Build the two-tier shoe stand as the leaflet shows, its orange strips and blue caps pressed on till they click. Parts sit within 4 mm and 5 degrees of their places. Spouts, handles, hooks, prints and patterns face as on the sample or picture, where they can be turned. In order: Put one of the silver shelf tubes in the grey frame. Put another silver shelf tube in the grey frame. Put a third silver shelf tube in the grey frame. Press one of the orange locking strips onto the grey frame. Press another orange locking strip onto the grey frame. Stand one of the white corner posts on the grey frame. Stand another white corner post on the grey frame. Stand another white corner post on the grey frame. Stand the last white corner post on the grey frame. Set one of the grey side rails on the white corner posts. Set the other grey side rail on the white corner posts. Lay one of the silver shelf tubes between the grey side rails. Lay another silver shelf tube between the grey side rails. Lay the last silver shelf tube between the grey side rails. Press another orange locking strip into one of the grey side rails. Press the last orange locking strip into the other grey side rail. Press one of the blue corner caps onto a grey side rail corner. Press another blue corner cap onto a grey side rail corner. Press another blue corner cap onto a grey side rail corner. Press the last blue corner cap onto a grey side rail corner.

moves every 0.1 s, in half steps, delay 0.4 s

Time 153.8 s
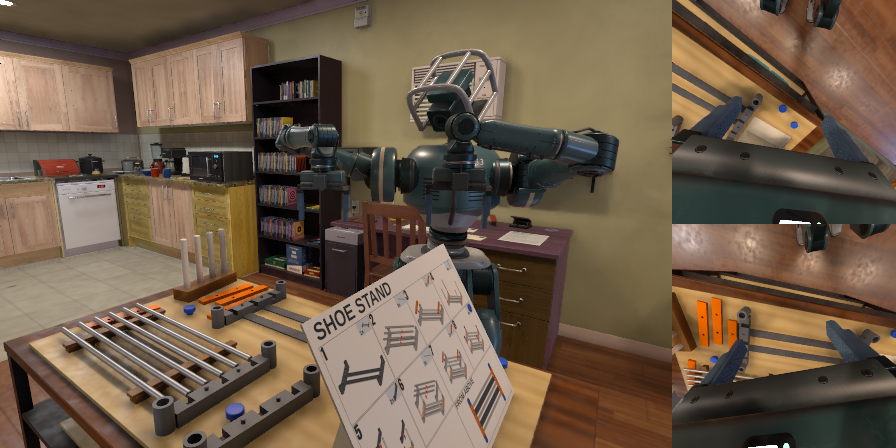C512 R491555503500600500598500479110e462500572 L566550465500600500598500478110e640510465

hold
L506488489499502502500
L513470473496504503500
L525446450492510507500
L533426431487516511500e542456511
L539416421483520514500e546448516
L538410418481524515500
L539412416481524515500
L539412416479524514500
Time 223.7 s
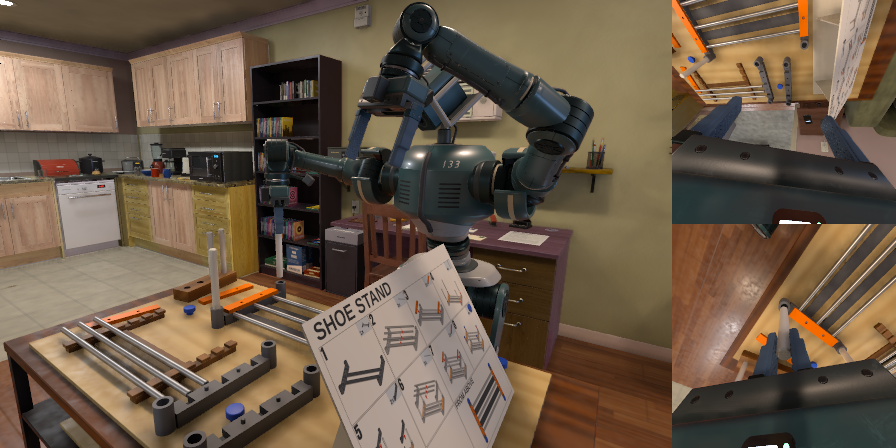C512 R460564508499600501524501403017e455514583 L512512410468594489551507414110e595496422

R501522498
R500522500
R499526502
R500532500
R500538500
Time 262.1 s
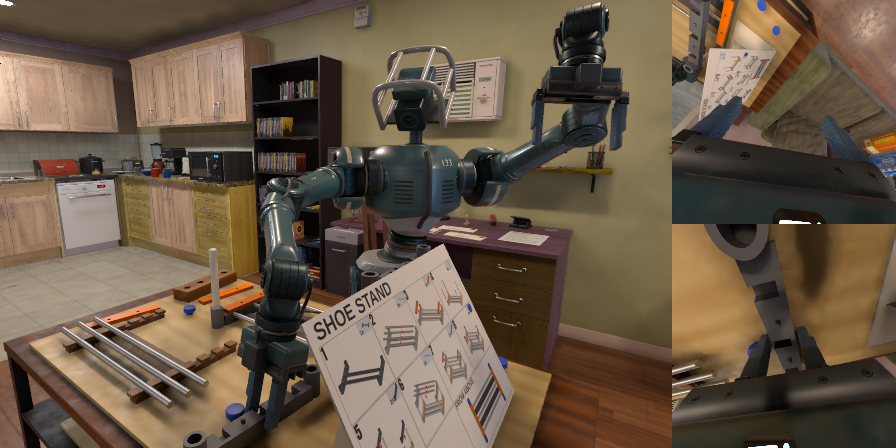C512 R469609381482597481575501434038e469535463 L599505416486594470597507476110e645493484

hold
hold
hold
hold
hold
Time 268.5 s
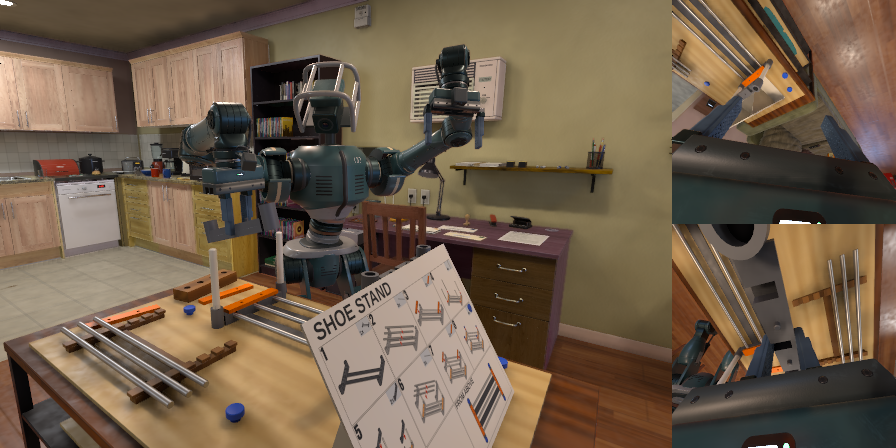C512 R449548443504600503424505436029e406506504 L567505482494594467600507503110e594493560

R491498575517570502500e456506535
R492500578517568502500e455508537
R492504582518566505500
R490510586519566506500
R490526586518562505500
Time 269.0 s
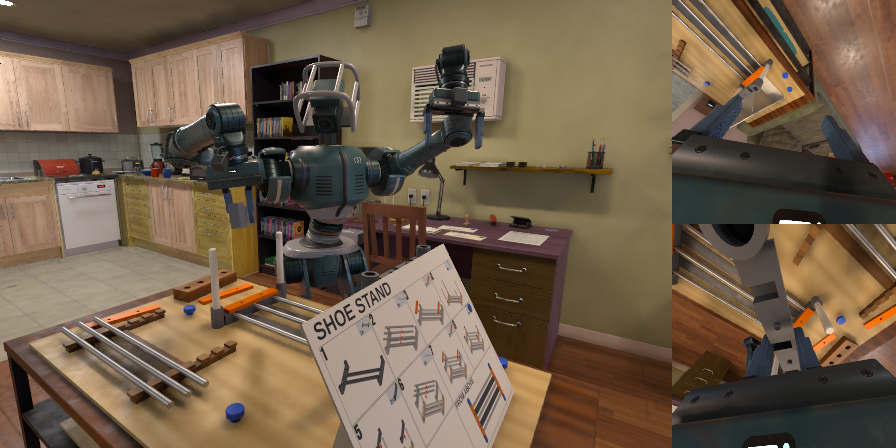C512 R447547461509599512401510494029e394508512 L567505482494594467600507503110e594493560

R491540579516554504500
R494548553511534504500
R496546523
R499530502
hold
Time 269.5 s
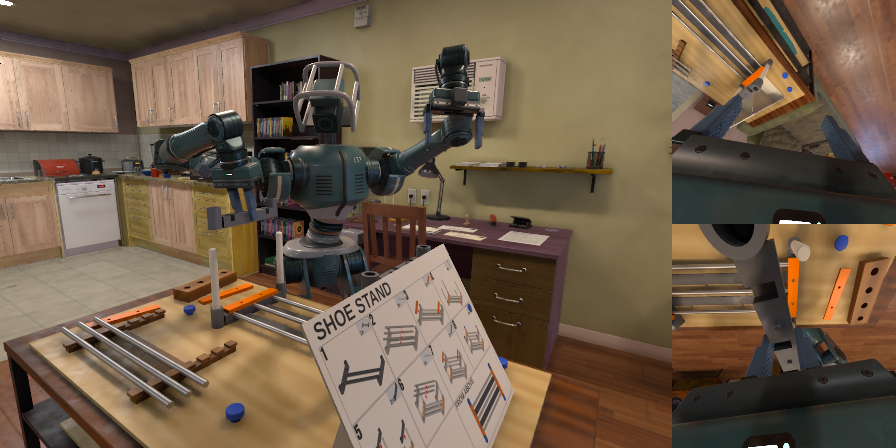C512 R445551483514597519414503550029e382516522 L567505482494594467600507503110e594493560

R500500500
hold
R500500500
R500506500
R500514500
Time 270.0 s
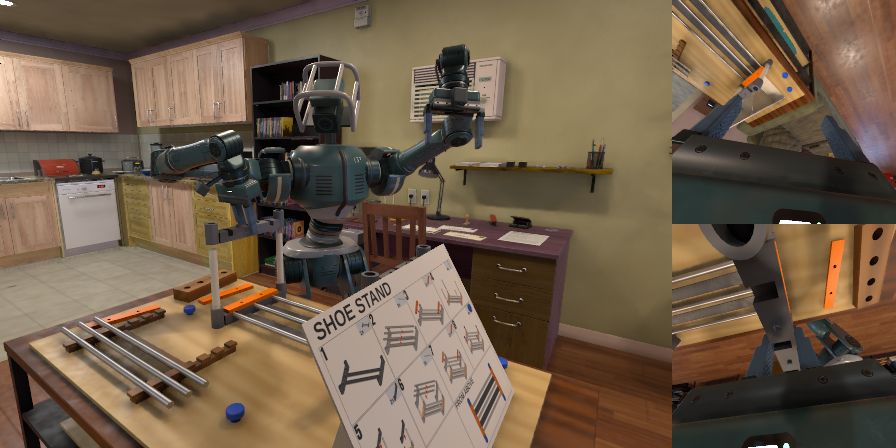C512 R444558488515597521419499559029e380519524 L567505482494594467600507503110e594493560

R500520500
R500522500
R500526500
R500530500
R500536500
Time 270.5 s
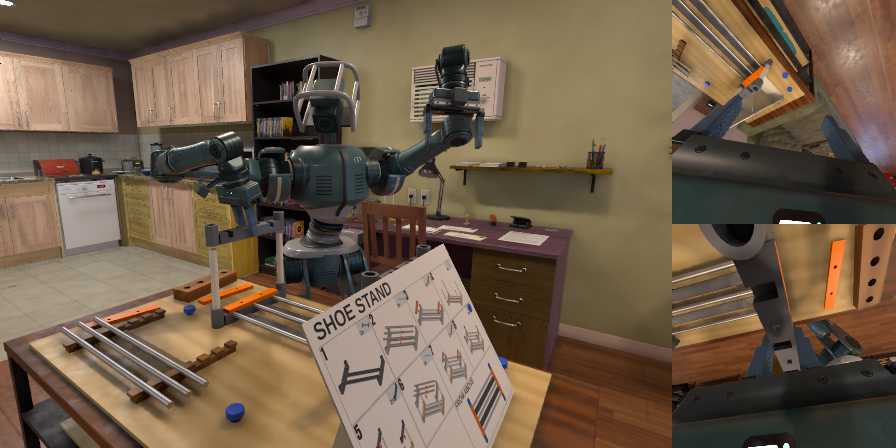C512 R444560488514597521419499559029e380519524 L567505482494594467600507503110e594493560

R497538501
R497534501
R497530501
hold
hold
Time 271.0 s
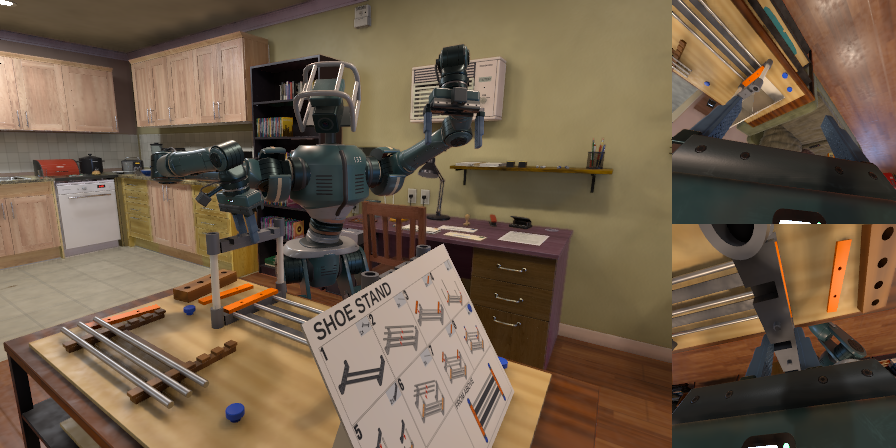C512 R445565488515597521419500558029e380521525 L567505482494594467600507503110e594493560

R497512501
R497502501
R497500501
hold
hold
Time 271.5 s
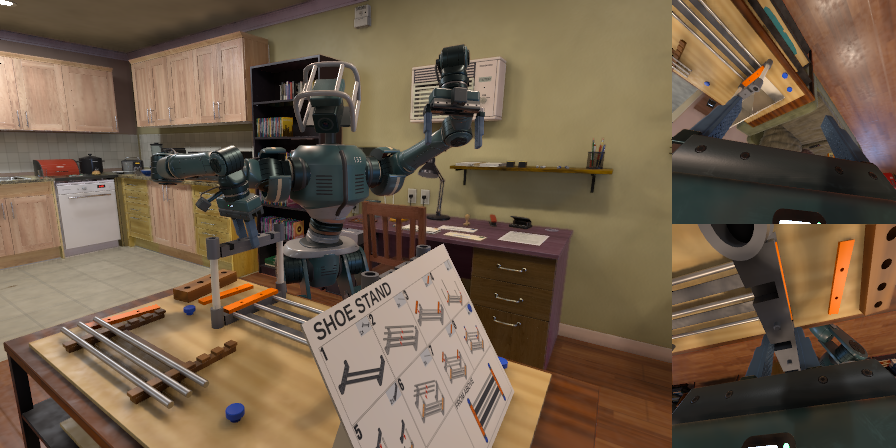C512 R445567488515597521419500558029e379521525 L568505482494594467600507503110e594493560

R500500500
R500500500499500502514
hold
hold
hold
R500498500
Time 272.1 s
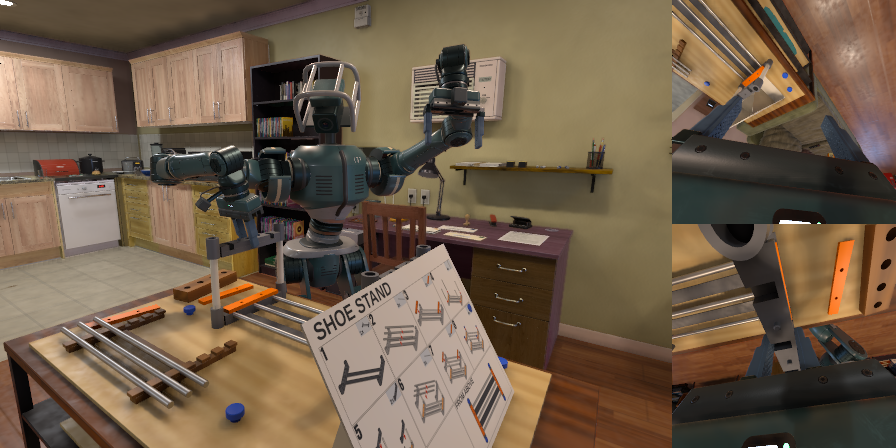C512 R444567488515597521419500558029e379521525 L567505482494594467600507503110e594493560

R497484496
R495466493500500500480
R492450489
R490442485e507478495
R486430483496490500500
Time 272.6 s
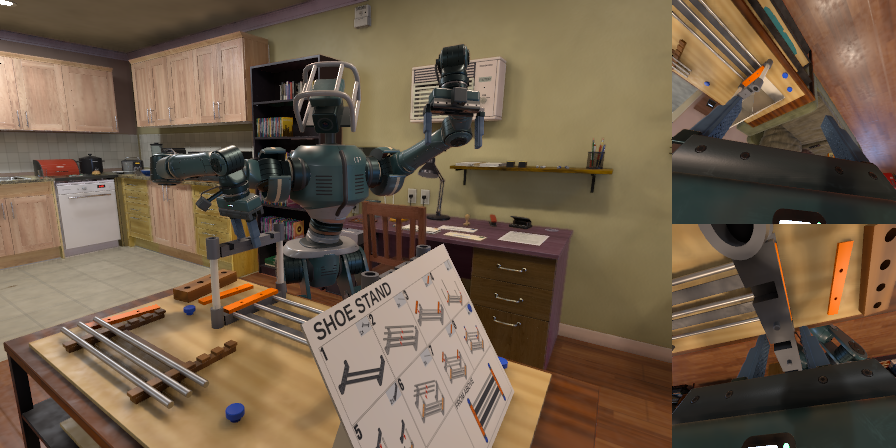C512 R444567488514597521419500558043e379521525 L567505482494594467600507503110e594493560

R479422475491478500500
R458448452488466500500
R435482423486458501500
R424514410483452502500
R423528412482448504500
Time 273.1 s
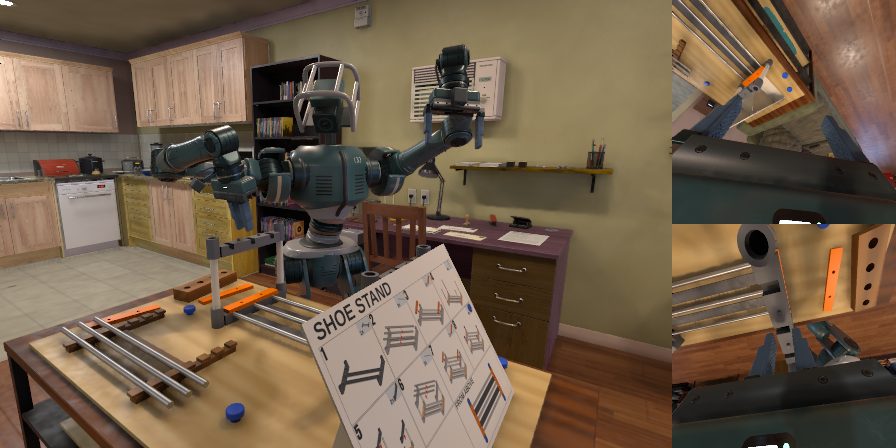C512 R441552484514597519416501555023e381516523 L567505482494594467600507503110e594493560

R427536417481446506500e508498490
R429540418483444507500e510494490
R430542416482442508500
R430546419484442509500
R432550420485442510500
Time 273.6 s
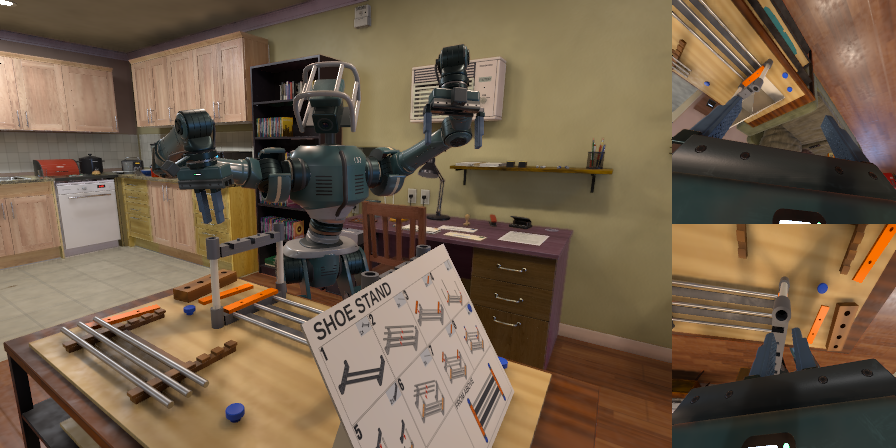C512 R425550464507599510402505517023e384515520 L567505482494594467600507503110e594493560

R433554422484442512500
R436564426485442515500
R440574431488444514500
R451590444490448515500
R462606457490452515500
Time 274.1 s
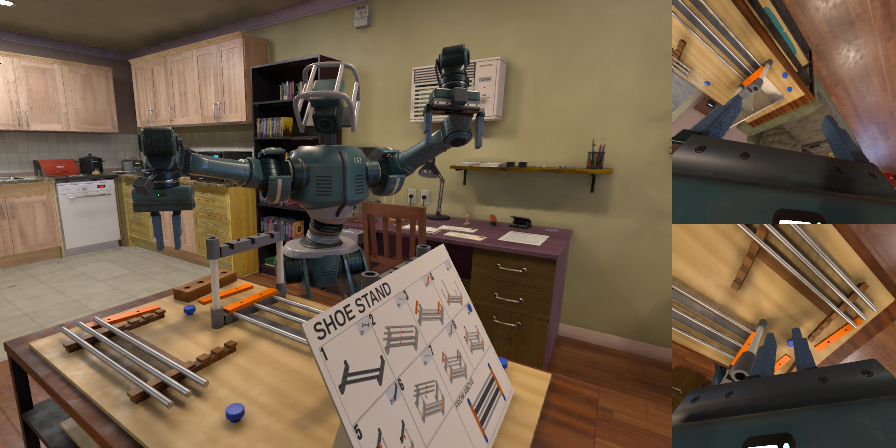C512 R408561444498600499406497466023e388515515 L567505482494594467600507503110e594493560

R476618473492458514500
R487616486493464512500
R496594495496478507500e505522496
R498564499
R501532498
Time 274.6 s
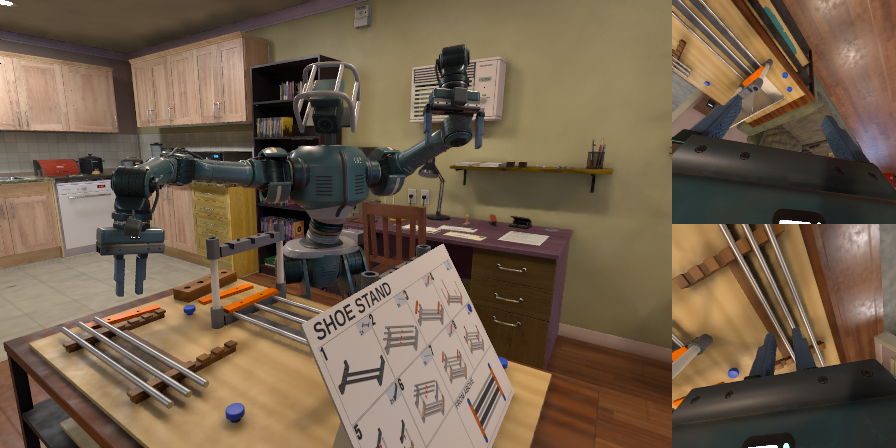C512 R395583429489599487432483428023e392522510 L567505482494594467600507503110e594493560

hold
hold
hold
R498514499
R497526496
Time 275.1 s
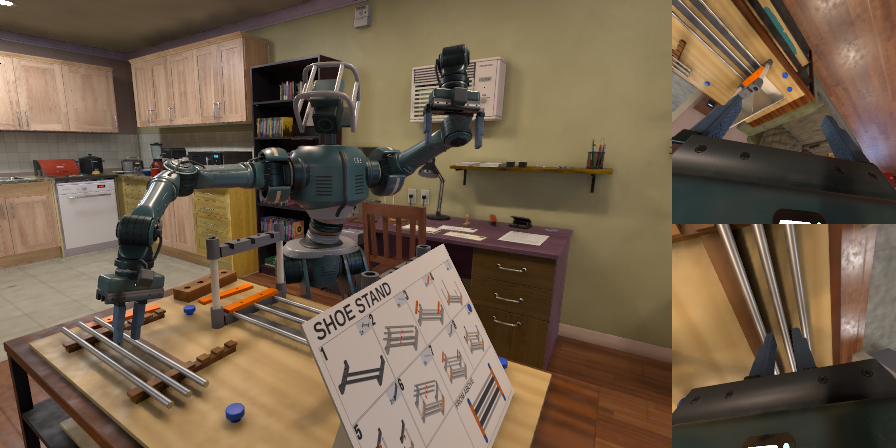C512 R394601428487598484443479420023e394526509 L567505482494594467600507503110e594493560

R496532495
R496528495
R497522496
R499514497
hold
hold
